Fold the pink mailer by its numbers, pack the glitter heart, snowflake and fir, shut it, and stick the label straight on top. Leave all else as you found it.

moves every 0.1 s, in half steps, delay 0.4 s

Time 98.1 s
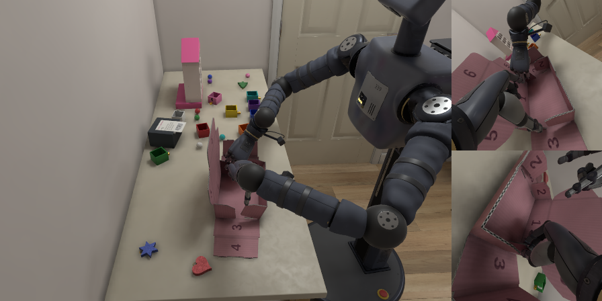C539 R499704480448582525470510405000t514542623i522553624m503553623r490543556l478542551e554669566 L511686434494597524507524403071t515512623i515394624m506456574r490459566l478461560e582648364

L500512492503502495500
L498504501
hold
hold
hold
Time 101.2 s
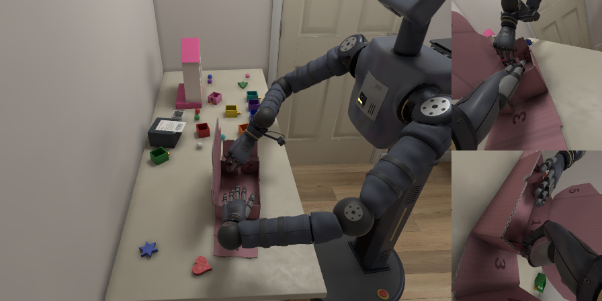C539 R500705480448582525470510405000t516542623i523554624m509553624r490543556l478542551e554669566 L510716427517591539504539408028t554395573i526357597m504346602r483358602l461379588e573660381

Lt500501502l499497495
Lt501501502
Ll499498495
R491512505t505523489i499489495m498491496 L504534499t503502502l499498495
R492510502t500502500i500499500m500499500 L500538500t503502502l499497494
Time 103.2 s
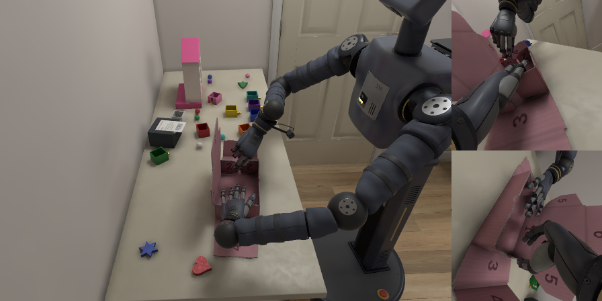C539 R507694477449582525470510405038t515520624i523574626m506573625r490540563l479539558e552668564 L510716428518590539502539408030t559397574i526357597m504346602r483358601l459371574e570660385

Lt499501503l500502504
Ll500502503
R491508497 Lt498501502l500502503
Ll500502503
R491506497
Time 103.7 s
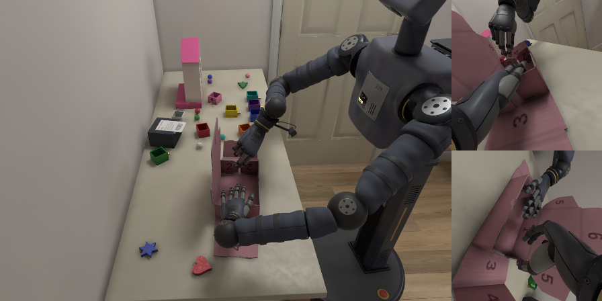C539 R508692476449582525470510405042t515518624i524575626m506575625r490540566l479539559e551667563 L510716428518590539502539408029t555397575i526357597m504346602r483358601l459374579e570660385

Lt498500503r500501500l500502503
Lt500501502r500497496
Ll500502503
Lt499501503l500500501
Ll500501502
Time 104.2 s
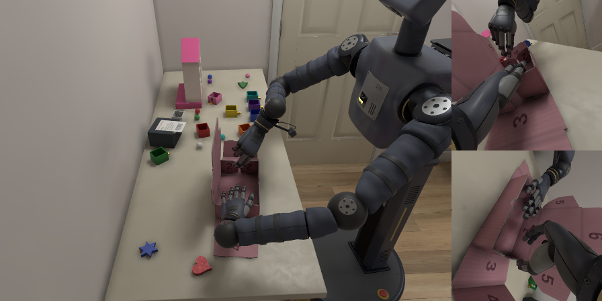C539 R508693476449582525470510405042t515518624i524575626m506575625r490540566l479539559e551667563 L510716429518590539502539408029t554396575i526357597m504346602r483358601l460376583e570660385

R492500509498502499500t500495501i500505500m500505500
R491484534491510497500 Lt499502503l500501501
R493472554484518494500t500496500 Lt500502503l499500500
R493476559479524492500 Lt498502503l499500500
R493486552476526490500
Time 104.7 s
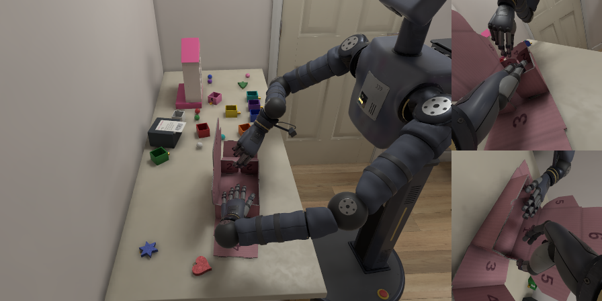C539 R508692476449582525470510405042t515518624i524576626m506576625r490540566l479539559e551667563 L510716428518590539502539408029t556396574i526357597m504346602r483358601l460377585e570660385

R492490544474528491500 Lt498501503l499500500
R493494540475530493500 Lt500501503
R493498540475530493500
R493500538474528491500 Lt500501502l500502501
R490502536474528491500e534496538 Lt499501502l501502502
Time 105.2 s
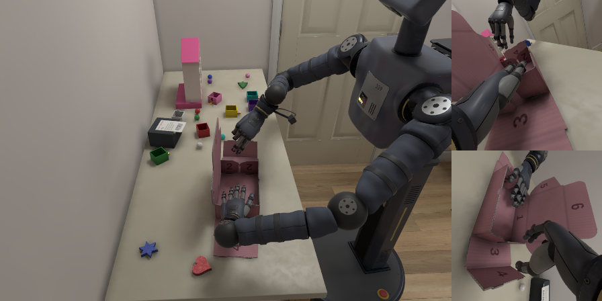C539 R509686490457589518453495412052t515513624i524580626m506580625r490540566l479539559e557666575 L510716429518591539502539408029t554396575i526357597m504346602r483358601l460377585e570660385

R491504534474528491500 Lt500502502l501500500
R491506534477528492500 Lt499502503l500501500
R493508531477528492500
R494510529474528491500 Lt499501503
R494512527474528491500 Ll500499499
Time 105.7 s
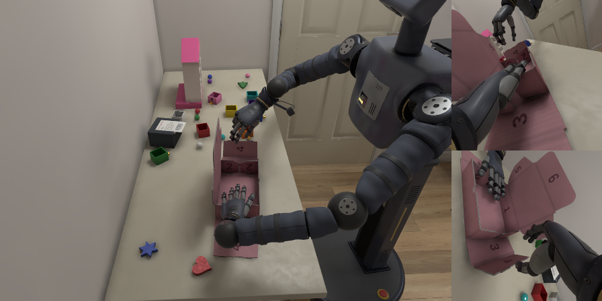C539 R510685500466594506430479431052t515513624i524580626m506580625r490540566l479539559e567667586 L510716428518590539502539408029t556396574i526357597m504346602r483358601l460377585e570660385

R493516525474528491500 Ll499498499
R492518523475528493500 Lt500502503r500501500
R492520523475528493500 Lr499497496l500501501
R492520521474528491500 Ll500503503
R494522521474528491500 Lt499501502
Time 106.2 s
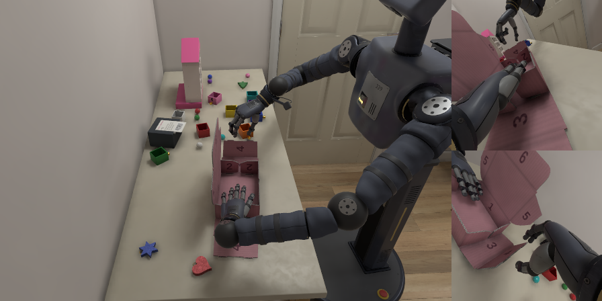C539 R510686508472596491414471458052t515513624i524580626m506580625r490540566l479539559e578667593 L510716428518591539502539408029t555396574i526357597m504346602r483358601l460377584e570660384

R495526518474528491500
R494528516477528492500 Lt499501502r500497496l500501502
R492532515477528492500 Lt498501502
R493536512474528491500
R494544508474528491500
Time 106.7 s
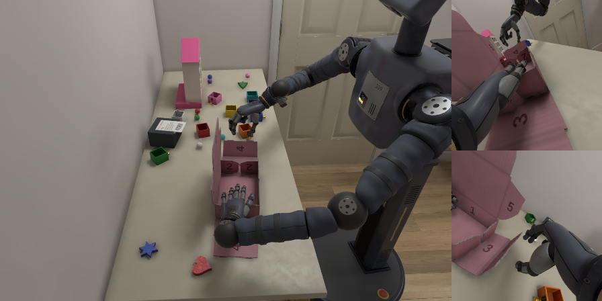C539 R511690514474593474405470489052t515513624i524580626m506580625r490540566l479539559e589670595 L510716429518591539502539408029t555396575i526357597m504346602r482358601l460378585e570660385

R495552504475528493500e547538469 Lt501501502
R496560499479526492500e544538466
R495564489486516494500e535534462 Lt500501502l499500500
R492558481490512501500e533534459
R495540476488514510500e547538448 Ll499500500
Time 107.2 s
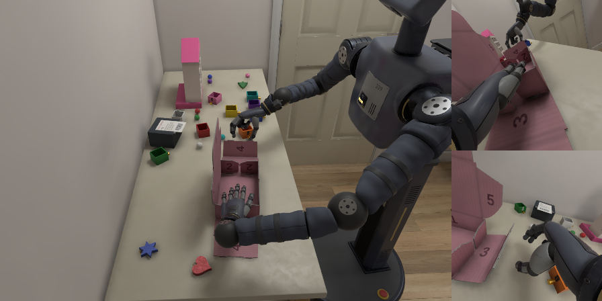C539 R511698517471587459405477521052t515513624i524580626m506580625r490540566l479539559e600678591 L510716429518591538502539408029t553396574i526357597m504346602r483358601l461378587e570660384

R500520473486518517500 Lt499501503l500500499
R500510466487518519500 Lt498501503
R498506459490516516500 Lt498501503
R495504456495510512500 Lt499502502l500501500
R494498458502504508500 Ll500501501
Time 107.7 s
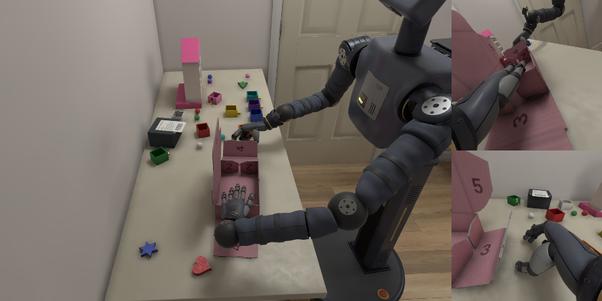C539 R511711514461579452410479538052t515513624i524580626m506580625r490540566l479539559e611688580 L510716428518591538502539408029t554396574i526357597m504346602r483358601l460378586e571660384

R491488463511502501500 Lt498501503
R490478466516500497500t500498500i500502500m500502500 Lt500501503l499500500
R488474466522496496500 Lt499501503l499500501
R490472466526494496500t500495500i500503500m500504500e450508486 Lt496500502
R491472465527494498500 Lt497501502
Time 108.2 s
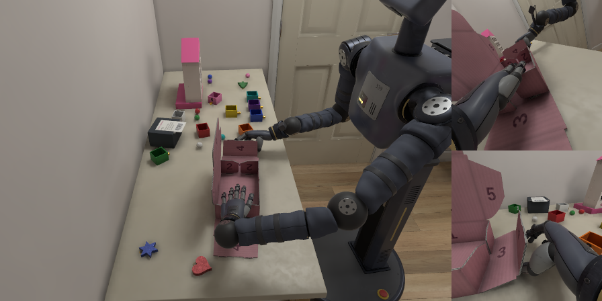C539 R512710504448572454417470548052t515513624i524580626m506580625r490540566l479539559e622696561 L510716428518591539502539408029t553396574i526357597m504346602r483358601l460378585e570660385

R493474464524496503500t500494500i500504500m500504500 Lt499501502l499500500
R495476464523496506500t501494500 Ll500500499
R497478463525494507500t501493500i500504500m500503500 Lt500501502
R497480461526492509500
R494486466523492508500t502496500 Ll500501501
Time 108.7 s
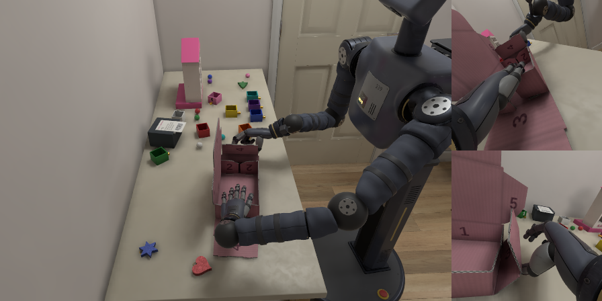C539 R511702496450581468415462538059t514509624i524583626m506584625r490540566l479539559e612699555 L510716428518591538502539408028t550395575i526357597m504346602r483358601l460377586e571660384

R494494479t502498500m500501500 Ll500500501
Rt503499500
Rt503501500
hold
R493506496502494499500t502501500m500499500
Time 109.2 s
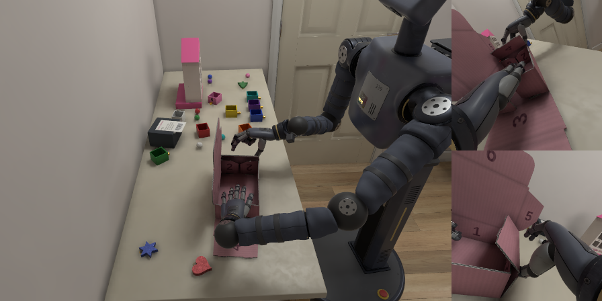C539 R511696488445582483417450524070t513502624i524588626m506588625r490540566l479539559e606700549 L510716428518591539502539408028t551395574i526357597m504346602r483358601l460377585e571660384

R493506492504480499500t502510501i500496500m500495500r500501499l500500499
R492506488506468498500t502519500i499492500m500491499r500500497l501500497e472484559
R492506488508462500500t502527498i499487499m500488498r500500497 Ll499501501
R492506486508462500500t501495499i500503499m500504500r500500502l500500502
R492506486508464500500t501485500i501507500r500500502l500500502
R492506486508464500500t502484500i501505500m500505501r500500502 L508540498l500501501
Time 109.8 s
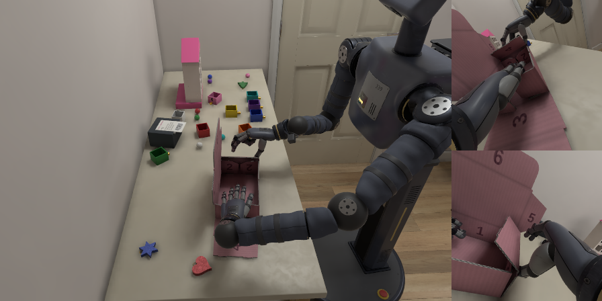C539 R512696487447582481416449517067t514505624i524587626m506587625r490540565l479539559e604700551 L510716428518591539502539408028t551395574i526357597m504346602r483358601l460377585e571660384

R492508488508462498500t503489499i500502500m500502500r500500501l500500501
R492508488508462498500m499500500
R492508486510464499500t502496500i500501500m500501500
R493506483510464499500t500503501i500498500m500499500
R492506486508462498500t500517500i500492500m500493499r500500498l500501498
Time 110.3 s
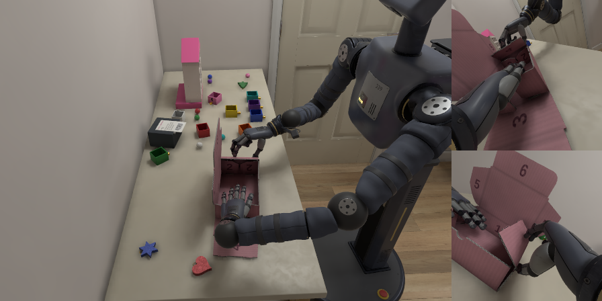C539 R512696484455584470416449484063t514507624i524585625m506586625r490540565l479539559e595693568 L510716428518591539502539408028t551395574i526357597m504346602r483358601l460377585e571660384

R492508488508462498500t501532497i499485499m500486498r500500497l501500497
R492508488508462498500t503541492i499481498m500481496r500500497l501500497 Lt500501501
R492510488508462498500t503526495i499490499m500489498r500500497l501501497
R492510488506462498500t504521496i500491499m500489499r500500497l501501497 Ll500499500
R492512486506462498500t502509499i500498500m500496500r500500499l500500499 Lt500501502
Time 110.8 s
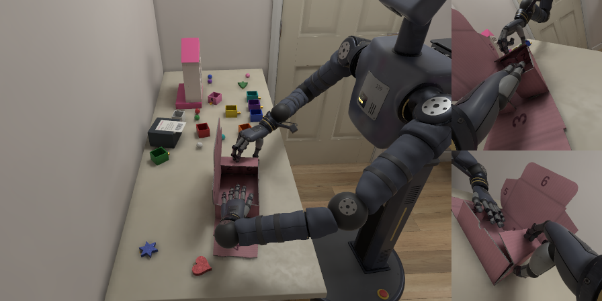C539 R512697480466587464427452452062t515506624i523583625m506584625r490540566l478539559e581681580 L510716428518591538502539408028t551395574i526357597m504346602r483358601l460378586e571660384

R492514486506462498500t500500499i500502500m500502500r500500501l500499501e438422508
R492516486508464500500t500500499i500503500m500503500r500500502e437420500
R489520491509464502500t501500500i500504500m500504500l500500502e443426492 Ll500501501
R489522493511466503500t501502500i500501500m500501500l500500501e458452486
R488524493513470509500t501501500i500502500m500501500e471478481 Lr500501500
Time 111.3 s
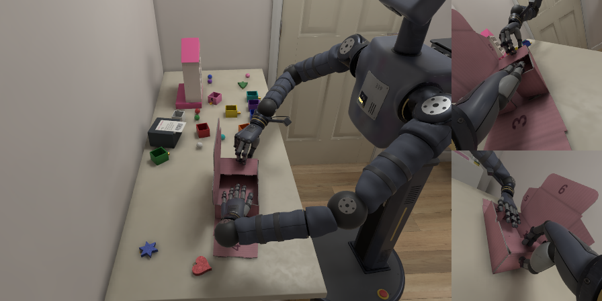C539 R513698480480590461448456426027t513524623i522564624m506569623r490540561l479540555e567663589 L510716429518591538502539408028t550395574i526357597m504346602r483358601l460376585e570660385

R488526493517474516500t500502500i500500501 Lr500497496l499500499
R483526493520482523500m500499500
R483526493521490527500t502498501i501504501m500499502r500500503l500500503 Ll499500500
R488520493523496528500t503505500i501500500m500501502r500500502l500500502 Ll500501501
R488516495525502528500r500501500 Ll500501501
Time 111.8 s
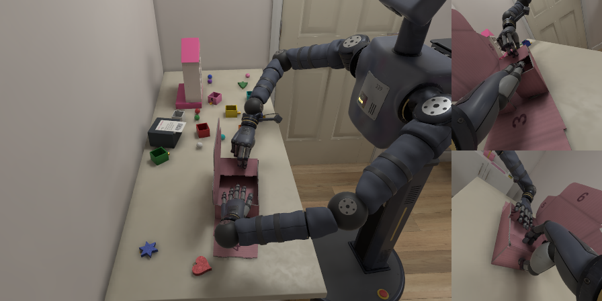C539 R512701479488593464475462411034t513522623i522569624m506573623r490540563l479539557e554647587 L510716428518591538502539408027t550394574i526357597m504346602r483359602l460377585e570660385

R486514496525504526500t501506500i500496500m500499500l500500499 Lt500501503
R487514498524504524500t499506500i499495500l500500498 Ll500501501
R487514498522504523500t499506499m500497500r500500499 Lt500502503l500500501
R487516498520502523500t499507498i500494499m500496499r500500498
R487520500519502521500t500508498i500494499m500496499l501501499 Lt499502502
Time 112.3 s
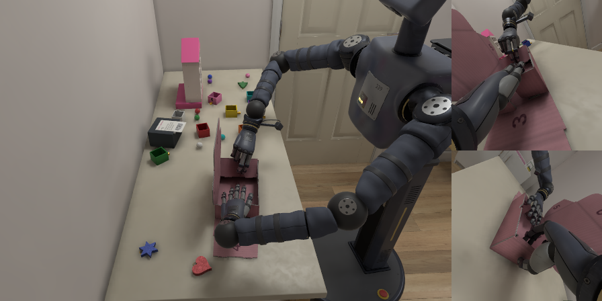C539 R509705479467593482490478403035t515523624i524573625m506574625r490540565l479539559e552649584 L510716428518591538502539408027t550394574i526357597m504346602r483358601l460377585e570660385

R487520500516502518500t500508498i500494499m500497499 Ll500501501
R490518501t500508499i499494499m500497500 Ll500502502
R490516503501500502500t500510498i499493499l500500499 Lt501501503
R492516507489500499500t500511498i499492499m500497500r500500499 Lt503502503l500500499
R490514509481500499500t500513497i499491498m500497499 Lt500501502
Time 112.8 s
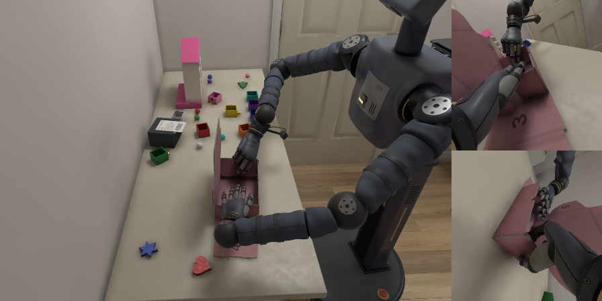C539 R507707480448585501490495401025t515528623i524569625m506569624r490541562l479539557e552655579 L510716429518591538502539408028t551395574i526357597m504346602r483358601l460377585e570660385

R491514511479500500500t501514497i499490498m500496499
R489512512477500501500t501515496i499488497m500494498 Lt498501502l500501501
R490512509477500501500t501515496i498486497m500493498l500500499 Lt498500502
R490512509479500500500t501516495i498486496m499492497
R490512507487500500500t501517495i498485496m499490497r500500499
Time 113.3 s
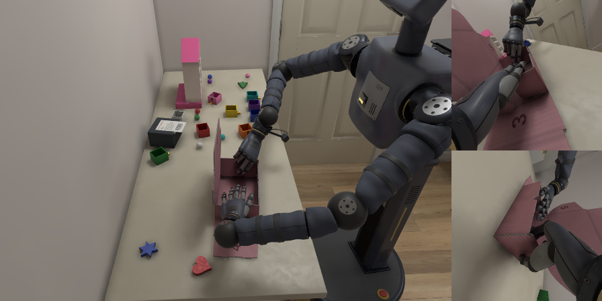C539 R507707480443582497490490401021t514530623i524568625m506566624r490542561l479540555e555657581 L510716428518590538502539408028t552395575i526357597m504346602r483358601l460378585e570660385

Rt502517494i498485495m499489496 Lt499502502r500501500
Rt502518494i498484495 Lt498501502r499497496l499500501
Rt502519493m500488495l500501499 Lt500502503
Rt503520493i498484495 Ll499500500
Rt503521492m499488495r500500499 Ll500499499
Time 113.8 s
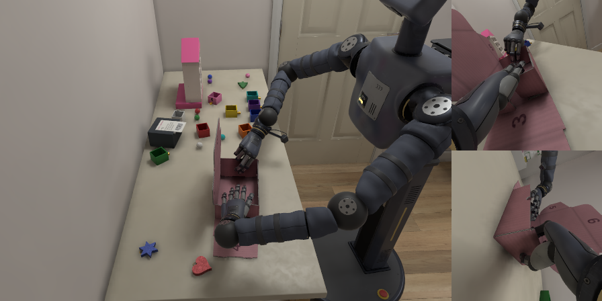C539 R507707481441579483491473404018t514533623i524567626m506566624r490542560l478540555e562660586 L510716428518590538502539408028t552395574i526357597m504346602r483358601l461378586e570660385

Rt503522492i497483495m499487495 Lr500497496l500499499
Lt499501502
Rt503523491i497482494m499486494
R489510503499500498500t504524490i497482493r500500499l501500499
R488510502501500498500t504525489m499485493 Lt498501502
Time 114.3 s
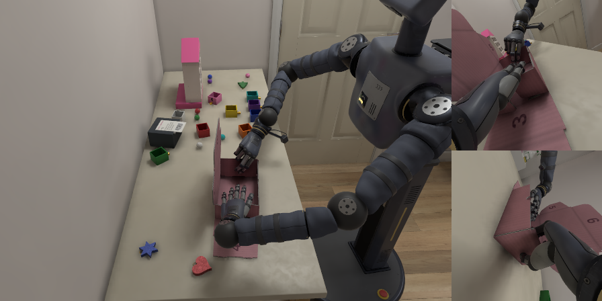C539 R507707481441579483491473404016t514534623i524565625m507565624r490542560l478541554e562660586 L510716428518590538502539408028t552395574i526357597m504346602r482358601l460377585e570660385

R486512502513500496500t504526489i498481493 Ll500501501
R484512501526500496500
R483514499530500497500t504527488i497480492m499484492r499500499 Lt499500502
R487516498532500496500t504529487i496479492m498483492e457474469
R489516497532500495500e459476467
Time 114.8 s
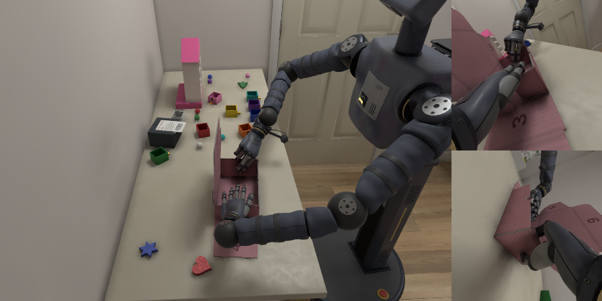C539 R507707481442579483491473404015t514535623i523565626m506565624r490543559l479541553e562660586 L510716428518590538502539408028t551395574i526357597m504346602r483358601l460376584e570660385

R487516498528500496500t504530486i497479492m499484493l500501499 Lt498501502
R487514504506500498500t505531484r500500499
R488512508483500499500t505533483 Lt498502502
R486510510470502499500 Lt501502503
R486510510466502500500t505534482i499479491m500485492 Lt501502503
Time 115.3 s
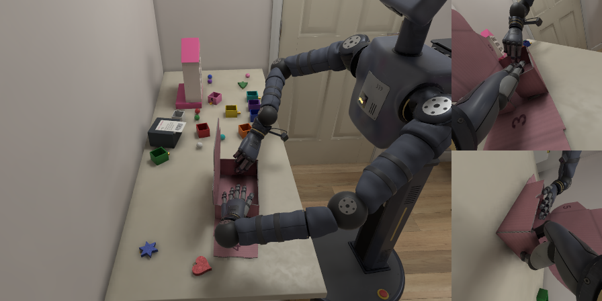C539 R507708482443582504491498400009t514537623i523561625m505560623r490543557l479541552e552654580 L510716429518590538502539408028t552395574i526357597m504346602r483358601l460377585e570660385

R486508510467500502500 Lt500501503l500501501
R488508510469500501500
R491508505479500500500t505532483i495481491m497482490r500500499 Lt500502502
R490508503 Lt501502502
Lt502503503
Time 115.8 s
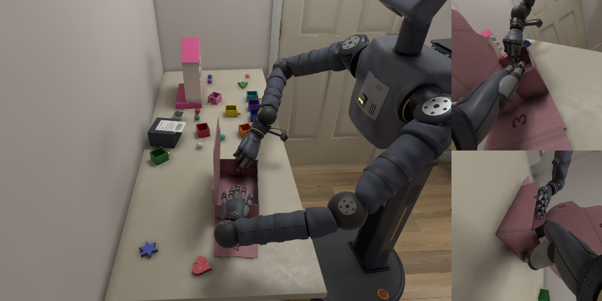C539 R507707482443582493491485401008t514537622i523560625m507560624r490543557l478542551e557656584 L510716428518590538502539408028t551395574i526357597m504346602r483358601l460377585e570660385

Lt500501503
R492508500499500496500t504528486i494482491m494484491l500500499 Lt499501502l499500500
R488512502498496486500t503523490i494484493m494486492 L510534497t499501502
R485516500497490476500t503519492i495486494 L512528498t500502502
R482522501497488470500t504517494i497487495m498487493
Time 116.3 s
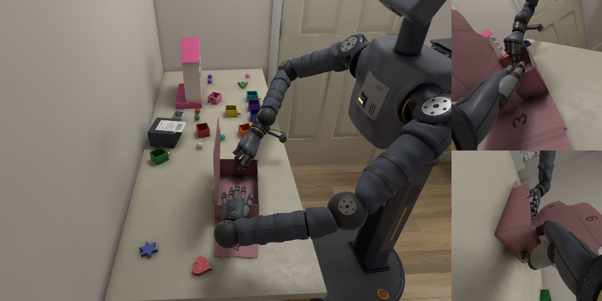C539 R506707482441579481492471405006t515539622i526559625m511561624r490544557l478542551e562659587 L510716428518590538502539408028t551395574i526357597m504346602r483358601l460377585e570660385

R482526503498492467500t504520492i499491496m500492496 L508528498
R483528505501498477500t504520492i499492497m500493497
R485530505502500487500t504519493i499493497m500494497 Lt501501501l501501500
Rt504518493
Rt504517493 Lt501500500l501500500
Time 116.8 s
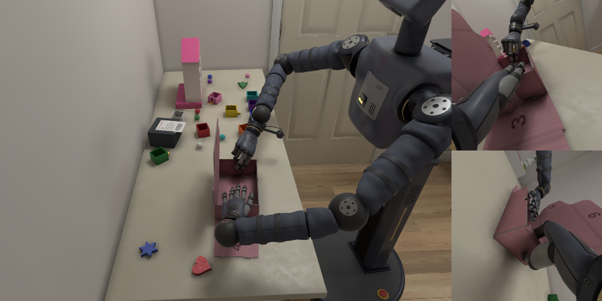C539 R506707482453585476494470405008t513537623i523558624m505560624r490544556l478542550e556650587 L511716429520590538503538408028t550395575i526357597m504346602r483358601l459377585e571660384

Rt504516494m500494498 Lt501500500l500499499
Ri499493498e501512496 Ll500499499
Re510526497 Lt499500500
Re514536498 Lt499500500
Re518540497 Lt501500500
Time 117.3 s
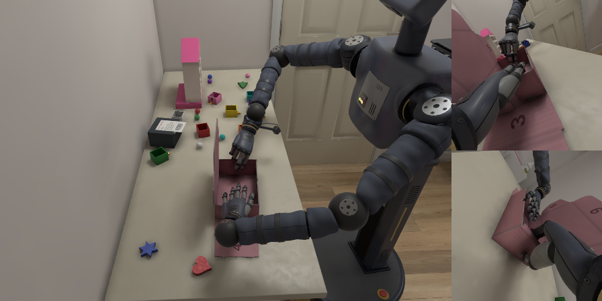C539 R506707482459588475494470405008t513537623i523559624m506561624r490544556l478542550e551643586 L511716429520590538503538408029t551396575i526357597m504346602r483358601l460378585e571660384

Re522546496 Lt501500500l500501502
Re525550494
Ri499494497m500495497e529556491
Re530556489 Ll500501502
Re533560484
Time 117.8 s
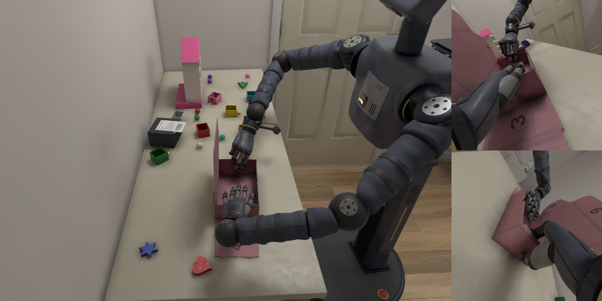C539 R506707482459588475494470405008t513537623i523559625m506561624r490544556l478542550e555650587 L511716429520590538503538408028t550395574i526357597m504346602r483358601l460377584e571660384

Re537562478 Ll499500500
Re540564473 Ll500503503
Re540566467 Ll500501500
Re542566460
Re544566453
